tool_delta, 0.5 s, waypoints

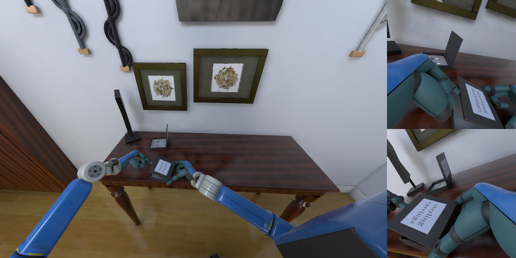R -106 538 398, -91 41 9, 10 0 99, 78, tips 15 -19 119, 15 105 124, 6 44 74. L -206 491 409, 82 57 8, 9 1 -100, 0, tips 21 -44 81, 17 -48 125, 6 -43 74. Base. Head -16 35. Camera 550, 0 58 81, 100 0 0

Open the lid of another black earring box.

R501500501500501500498t500503502i500502499m500500500 L555513509499500499500t500500500i499499500m500500501 B500500500
